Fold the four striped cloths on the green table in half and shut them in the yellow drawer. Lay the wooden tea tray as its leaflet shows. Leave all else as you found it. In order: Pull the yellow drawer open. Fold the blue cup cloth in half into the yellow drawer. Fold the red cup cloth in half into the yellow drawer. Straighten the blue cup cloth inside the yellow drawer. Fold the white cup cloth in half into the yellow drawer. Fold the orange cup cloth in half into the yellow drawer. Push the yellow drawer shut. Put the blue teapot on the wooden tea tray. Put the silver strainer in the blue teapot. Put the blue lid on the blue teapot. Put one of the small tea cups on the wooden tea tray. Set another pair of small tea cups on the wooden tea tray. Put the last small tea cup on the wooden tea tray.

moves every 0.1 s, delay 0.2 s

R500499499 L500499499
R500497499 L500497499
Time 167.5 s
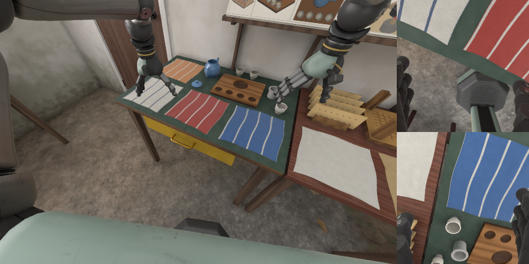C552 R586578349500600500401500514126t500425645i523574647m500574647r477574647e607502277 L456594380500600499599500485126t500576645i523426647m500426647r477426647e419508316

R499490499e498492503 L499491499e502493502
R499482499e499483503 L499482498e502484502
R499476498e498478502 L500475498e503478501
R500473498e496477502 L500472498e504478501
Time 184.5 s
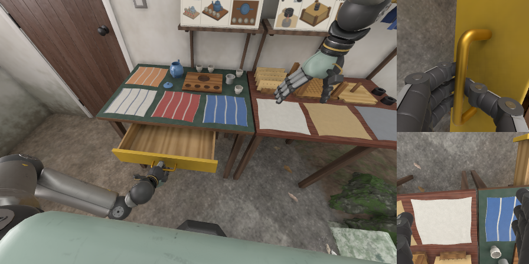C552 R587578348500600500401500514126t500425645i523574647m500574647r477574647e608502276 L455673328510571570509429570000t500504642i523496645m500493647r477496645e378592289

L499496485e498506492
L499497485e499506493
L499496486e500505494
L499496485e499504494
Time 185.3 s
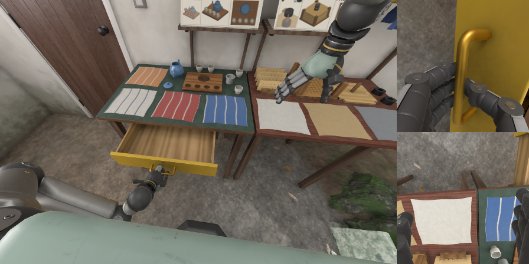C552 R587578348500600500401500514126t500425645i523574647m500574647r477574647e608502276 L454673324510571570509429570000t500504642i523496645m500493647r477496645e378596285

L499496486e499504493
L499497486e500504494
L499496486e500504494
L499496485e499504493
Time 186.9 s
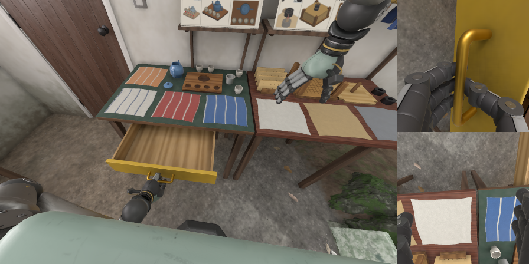C552 R587578348500600500401500514126t500425645i523574647m500574647r477574647e608502276 L453673314510571570509429570000t500504642i523496645m500493647r477496645e377602276

L499496485e498504489
L499497486e498503490
L499496486e498503489
L500496485e498503489
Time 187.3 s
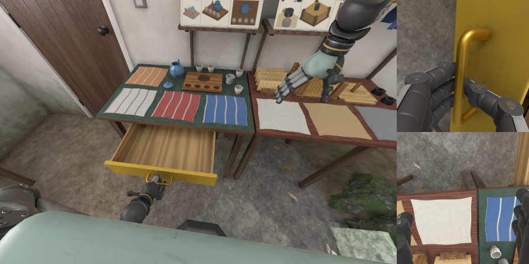C552 R587577348500600500401500514126t500425645i523574647m500574647r477574647e608502276 L452673311510571570509429570000t500504642i523496645m500493647r477496645e377604273

L499497485e498503488
L499497486e498502488
L499496486e498502488
L500496485e498502489
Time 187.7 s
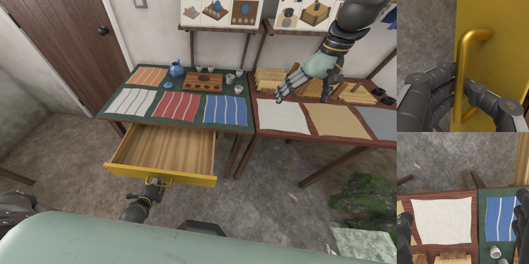C552 R587578349500600500401500514126t500425645i523574647m500574647r477574647e608502277 L452673309510571570509429570000t500504642i523496645m500493647r477496645e376605269

L500497485e499503489
L499496485e498502489
L499496487e498501491
hold
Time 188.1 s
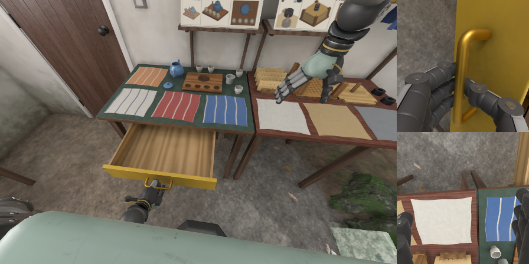C552 R587578349500600500401500514126t500425645i523574647m500574647r477574647e608502277 L452673306510570570509429570000t500504642i523496645m500493647r477496645e375606265

hold
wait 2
R502499497500499500500
R505499497501498500500
R508498496501497500500
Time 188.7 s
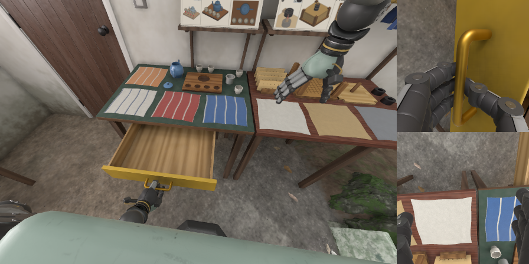C552 R587578349500600500401500514126t500425645i523574647m500574647r477574647e608502277 L451673305510571570510429570000t500504642i523496645m500493647r477496645e375606263

R511498495502495499500
R513498494502493499500e503496493
R516499493502492499500e504495491
R519498492503491499500e507496488
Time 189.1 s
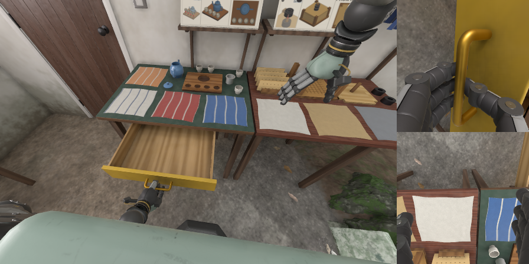C552 R590578348501600502400500508126t500425645i523574647m500574647r477574647e609502275 L451673305510571570510429570000t500504642i523496645m500493647r477496645e375606263

R522499491503490499500e508497486
R524500490503488500500e509497485
R524501489503486500500e512498482
R526502488505485500500e514499479
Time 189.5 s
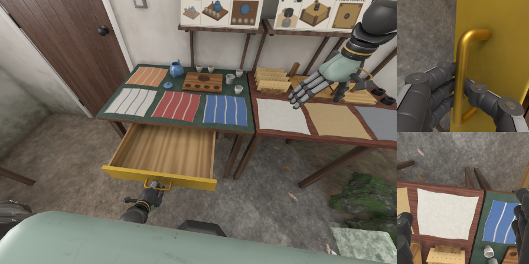C552 R599577345501600506400502493126t500425645i523574647m500574647r477574647e613500268 L451673305510571570510429570000t500504642i523496645m500493647r477496645e375606263

R526503486506484501500e516502475
R525505486507482502500e518505472
R522507488509481504500e520508470
R518509491511482505500e521513469
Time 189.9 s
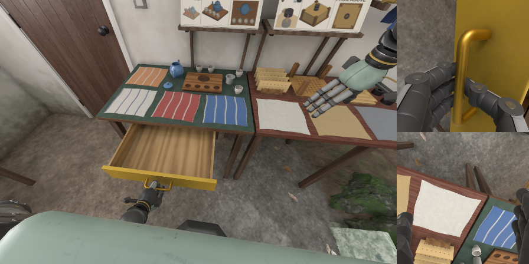C552 R610579341498599513405502470126t500425645i523574647m500574647r477574647e619500258 L451673305510571570510429570000t500504642i523496645m500493647r477496645e375606263

R512509494513483506500e521518470
R505508498515484508500e521522471
R500506502518485509500e521526472
R495504505520486509500e520530473
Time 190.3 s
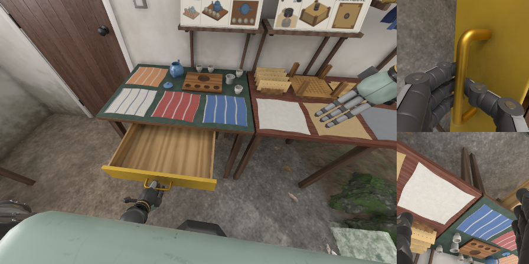C552 R617583338485595528416502445126t500425645i523574647m500574647r477574647e628505243 L451673305510571570510429570000t500504642i523496645m500493647r477496645e375606263

R490502508521486509500e518533476
R484499510523487509500e517538478
R479495511525487510500e516544480
R476490512527488510500e513547483
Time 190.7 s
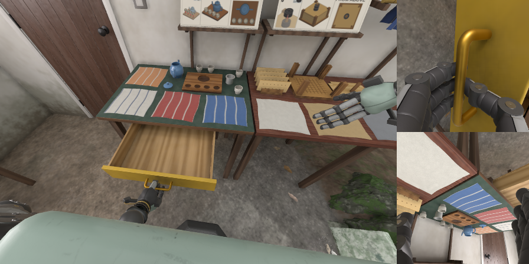C552 R613585343464580549429511430126t500425645i523574647m500574647r477574647e637518231 L451673306510571570510429570000t500504642i523496645m500493647r477496645e374606263

R475488512527490510500e510548487
R473487511526492511500e508552490
R473489510524494512500e504554497
R474495509519496512500e501552502
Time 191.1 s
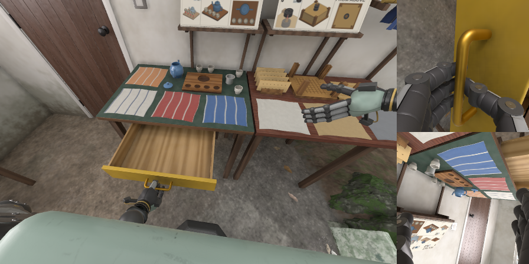C552 R603581349445550567439531427126t500425645i523574647m500574647r477574647e642538223 L451673306510571570510429570000t500504642i523496645m500493647r477496645e374606263

R475504508512497512500e498550509
R474513508504497511500e495548515
R473521509497496511500e493542522
R469526508493495510500e492535526
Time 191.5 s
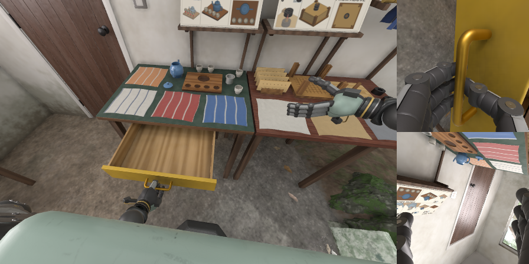C552 R592580355435523572437537431126t500425645i523574647m500574647r477574647e643560223 L451673306510571570510429570000t500504642i523496645m500493647r477496645e374606263

R464528508491494508500e491528530
R458527507490492506500e490523534
R452524506490490504500e489518538
R449521504490489502500e487514540
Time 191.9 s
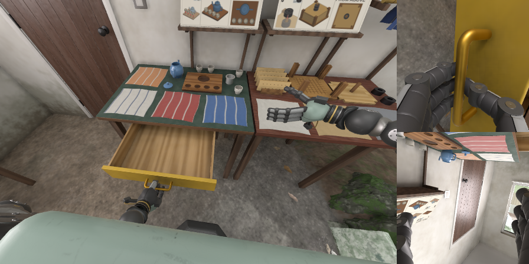C552 R577592360426520564439520423126t500425645i523574647m500574647r477574647e640575233 L451673305510571570510429570000t500504642i523496645m500493647r477496645e374606263

R446519502490488500500e485509542
R445518499490488499500e484504543
R446516496490487497500e483499544
R448514494491486494500e482493544
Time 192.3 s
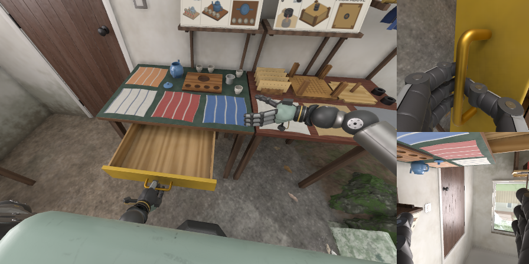C552 R554602362416526547453506412126t500425645i523574647m500574647r477574647e635582250 L451673305510571570510429570000t500504642i523496645m500493647r477496645e375606263

R452513492492487492500e481489543
R456513490493487490500e480485541
R461513489493488488500e479481539
R468513489494489487500e478477538
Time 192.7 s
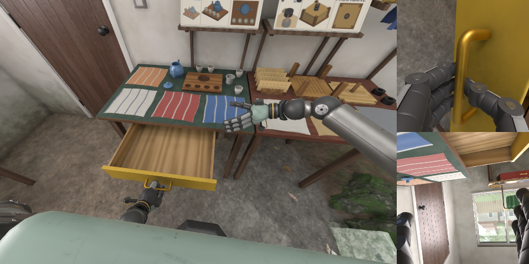C552 R532610360411539525471496404126t500425645i523574647m500574647r477574647e628579268 L451673305510571570510429570000t500504642i523496645m500493647r477496645e375606263

R475513489495489486500e477474536
R483512489495490484500e477471532
R490511491496492483500e477469530
R496510493497493483500e477468526
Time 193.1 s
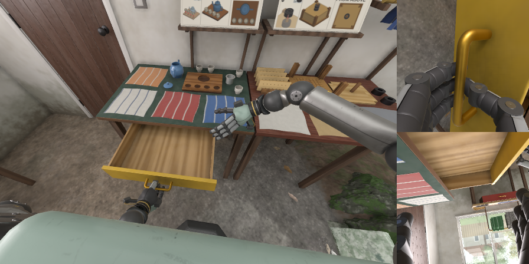C552 R520616355418557506487491401126t500425645i523574647m500574647r477574647e619570284 L451673305510571570510429570000t500504642i523496645m500493647r477496645e375606263

R502508495498494482500e476468521
R507506498499495482500e476467519
R512504500499496482500e476467517
R516502501500498482500e477469513 L500496492
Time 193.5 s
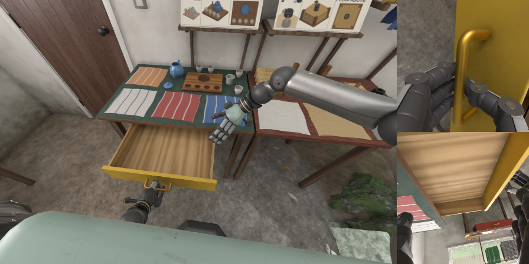C552 R519622353436577495494489401126t500425645i523574647m500574647r477574647e610557295 L451674305510571570510429570000t500504642i523496645m500493647r477496645e375606263

R519498503501499483500e479469510
R521497504501499483500e480471508
R523494505501500484500e478472507
R523492506502501485500e480474505
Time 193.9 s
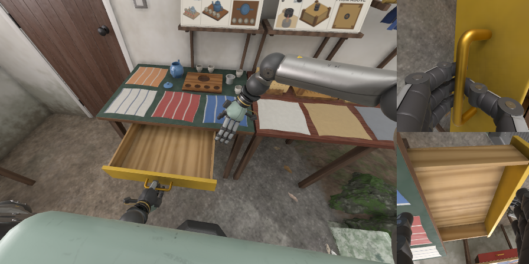C552 R527623355458590493494490401126t500425645i523574647m500574647r477574647e602542300 L452673305510571570510429570000t500504642i523496645m500493647r477496645e375606263

R524489507502501486500e482476503
R523489506502501487500e483478502
R521489505502502488500e484481501
R520488505503502489500e485483501
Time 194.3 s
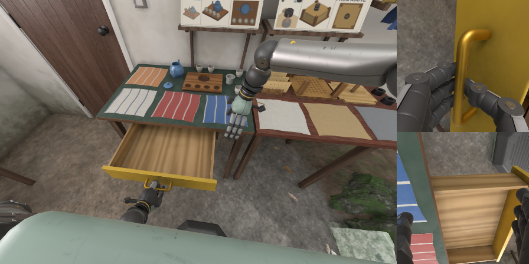C552 R537620358478597495491493401126t500425645i523574647m500574647r477574647e595530302 L452673305510571570509429570000t500504642i523496645m500493647r477496645e375606263

R517488504502502491500e488486500
R515489503502502493500e489488500
R513490502502501494500
R510492501501501495500
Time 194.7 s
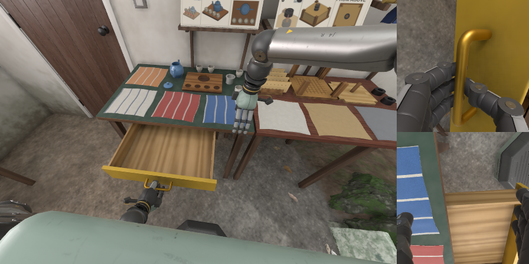C552 R545615361493600498487497401126t500425645i523574647m500574647r477574647e590523301 L452673305510571570510429570000t500504642i523496645m500493647r477496645e375606263

R507494501501501496500
R505496499
hold
hold
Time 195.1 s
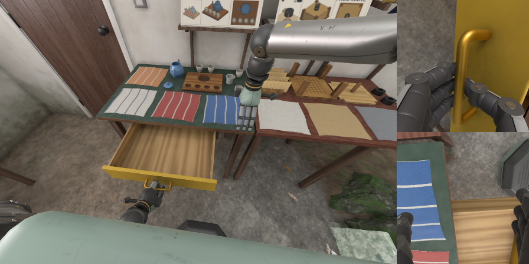C552 R549613362500600500486500401126t500425645i523574647m500574647r477574647e587519301 L452673305510571570510429570000t500504642i523496645m500493647r477496645e375606263

R500499498
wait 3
R501498497
R501498496
hold
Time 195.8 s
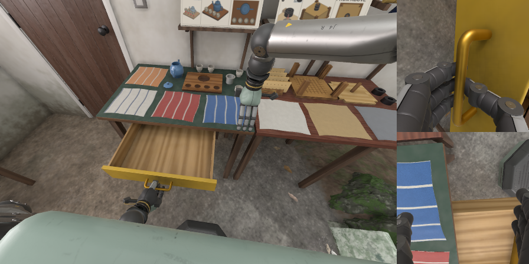C552 R550612362500600500486500401126t500425645i523574647m500574647r477574647e587519301 L452673305510571570510429570000t500504642i523496645m500493647r477496645e375606263

R501498497
hold
hold
L501499498500500500500
hold
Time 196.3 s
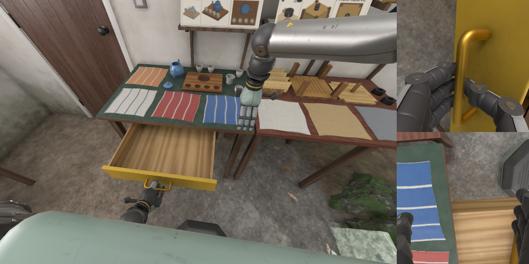C552 R550612362500600500486500401126t500425645i523574647m500574647r477574647e588519300 L452673305510571570509429570000t500504642i523496645m500493647r477496645e375606263

Li500513494m500519491
L500497496
L501499499500500500500t500477484
Lm500520490
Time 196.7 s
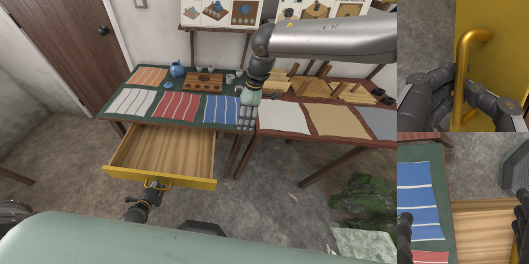C552 R550612362500600500486500401126t500425645i523574647m500574647r477574647e588519301 L452674306510570570509429570000t500503641i523499644m500492647r477499644e375606264

Lt500479485r500510495
hold
L501499499500500500500t500481485m500520490
Lr500508496
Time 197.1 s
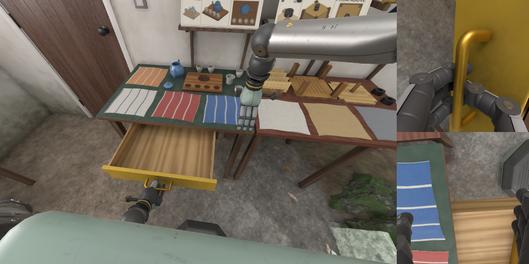C552 R550612362500600500486500401126t500425645i523574647m500574647r477574647e588519301 L452674307510570571509429570000t500500640i523502643m500491648r477502643e375606264

Lt500482486i500507497m500519490
Lt500483486r500505498
Lt500484486
Lt500494493i500503498m500508497r500503499
Lt500504499i500500499m500496502r500500499
Lt500505499i500499500m500495502r500499500
Li500499500m500495502
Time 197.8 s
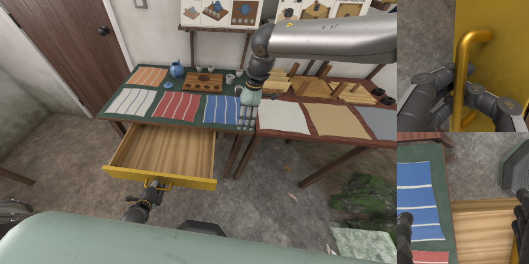C552 R550612362500600500486500401126t500425645i523574647m500574647r477574647e588519301 L452675307510570571509429570000t500501638i523504642m500490648r477504642e375606264

R501499499 Lt500503500m500497500r500499499
Li500499500
Lt500504502i500495500m500496499r500495500
Lt500512505i500484502m500494499r500484503
Lt500517506i500480502m500492499r500479503
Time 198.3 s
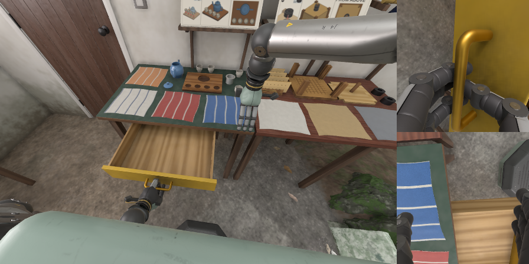C552 R550612362500600500486500401126t500425645i523574647m500574647r477574647e587519301 L452674307510570571509429570001t500504638i523502643m500485649r477502642e375606264

Lt500520505i500476503m500491499r500476503
Lt500514503i500485502m500494499r500486502
hold
Lt500506502i500498501
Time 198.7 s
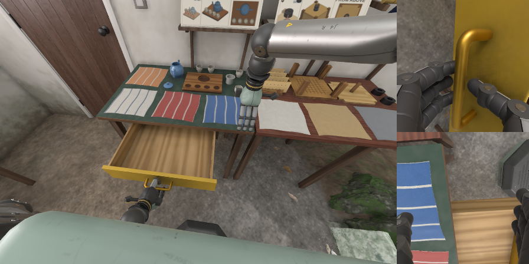C552 R550612362500600500486500401126t500425645i523574647m500574647r477574647e587519301 L452674307510570571509429570022t500518643i523484645m500478648r477483645e375606264

Lm500501500
Lt500506503
Lt500507502
Lt500507502
Lt500508502
Lt500509502
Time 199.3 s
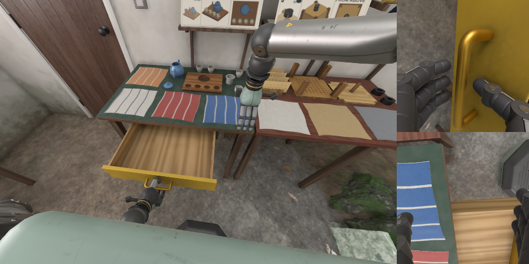C552 R550612362500600500486500401126t500425645i523574647m500574647r477574647e587519302 L452674307510570570509429570028t500522644i523476647m500476647r477476646e375606264

Rt500503500i500497500m500497500r500497500 L500494495
R501500499t500507500i500493500m500493500r500493500 L499487484499501501500t500510503e496501482
Rt500510500i500490500m500490500r500490500 L499483477499502501500t500507502e492500465
R500501498t500511500i500489500m500489500r500489500 L498483481500503500500t500499500e490494467
R500501498t500509499i500490499m500490499r500490499 L498484490502504500500t500496499e487488481
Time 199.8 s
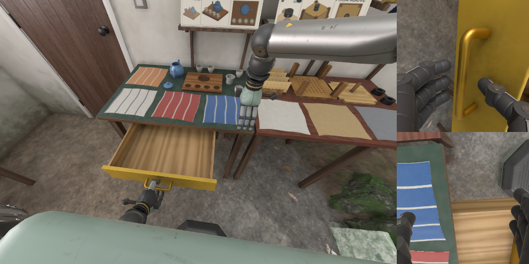C552 R550612362500600500486500401118t500431646i523567647m500567647r477567647e587519301 L451670301510571569511430571037t500531646i523476647m500476647r477476646e373607256

Rt500507500i500489500m500489500r500489500 L499486497503507499500t500495498e483478492
R501502500t500506500i500489500m500489500r500489500 L499487500503510498500t500496499e480469499
Rt500506500i500489500m500489500r500489500 L499486500503511498500
R500501498t500507500i500489500m500489500r500489500 L499486499503512498500
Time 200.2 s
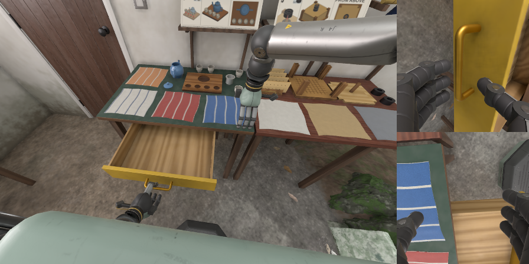C552 R550613362500600500486500401099t500439645i523556647m500556647r477556647e587519302 L451665299517569570516428568033t500527645i523476647m500476647r477476646e369602251

R501501498t500508500i500489500m500489500r500489500 L499486499503512498500
R501502499t500509499i500495500m500495500r500495500 L498487500503513498500
R501502499t500509499i500495500m500495500r500495500 L498486501503513497500
Rt500510500i500496500m500496500r500496500 L498486501503513497500t500502500i500498500m500498500r500498501
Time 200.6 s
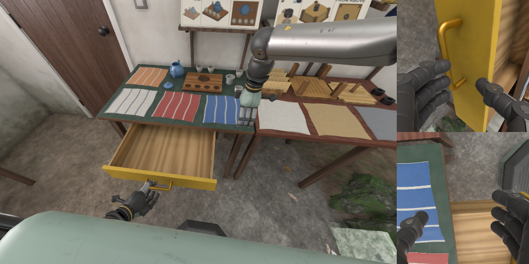C552 R550614362500600500486500401077t500447646i523542647m500542647r477542647e588520302 L450658299533565568526424560032t500526645i523476647m500476647r477476646e359581255

R501501499t500510500 L498487500504514497500t500505500i500494500m500494500r500494501
R501502499t500503500 L498486501504515498500t500509500i500491500m500491500r500491500
R501502499t500515498i500490499m500490499r500490499 L497487501504515498500t500511500i500489500m500489500r500489500
R501502499t500501500i500499500m500499500r500499500 L498487502504515497500t500511500i500490500m500490500r500490500
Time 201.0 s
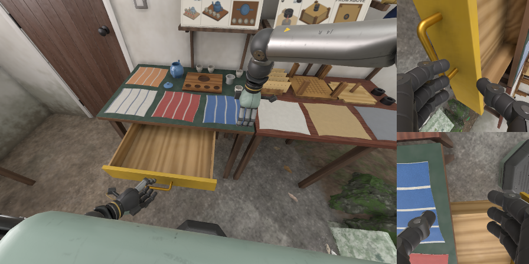C552 R550615362500600500486500401065t500456645i523539647m500539647r477539647e588520302 L450653300547561564533420551037t500528645i523473647m500473647r477473647e356568256

R501502499t500501500 L498487502504515497500r500493500
R501502498t500498500 L498487502504515497500
R501502498 L499487502504515497500t500502500
R501502499 L500487503503515498500
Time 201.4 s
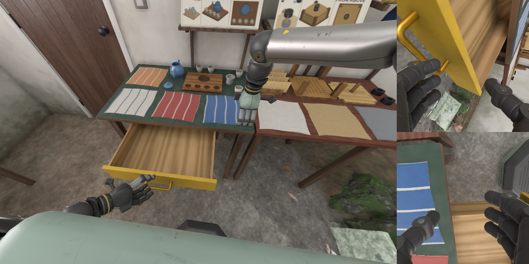C552 R550616362500600500486500401058t500460645i523536647m500536647r477536647e588521302 L449647301563555555540416538058t500538645i523463647m500463647r477463647e354552257

R500502499 L502487506501511501500
R500502499 L505487510499506503500
R501502499 L511486519498503504500
R501502499 L516486527498502504500
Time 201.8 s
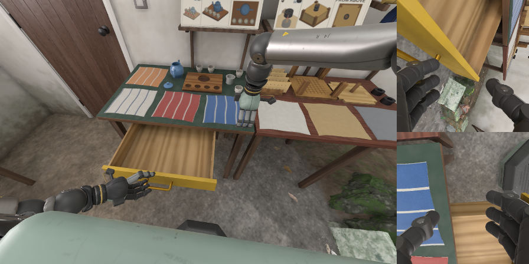C552 R550617362500600500486500401059t500460645i523538647m500537647r477537647e588522302 L449642303573553544545415528059t500539645i523462647m500462647r477462647e355543256

R501503499 L521486534498502504500
L524487539497502504500
R501502499 L526487542497502505500
R501502499 L527488543497502505500
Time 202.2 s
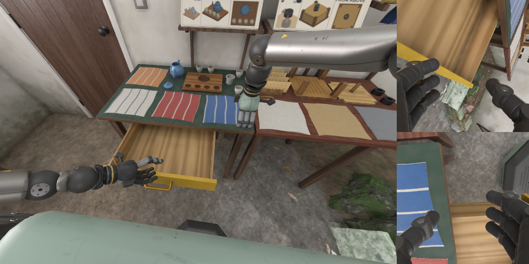C552 R550619362500600500486500401059t500460645i523538647m500538647r477538647e588523303 L457637315571559539551419529059t500539645i523462647m500462647r477462647e355544257

R501503499 L527488543498501505500
R501502499 L527489541498501505500
R501502499 L526492535497502505500
R501502499 L525494529496501506500
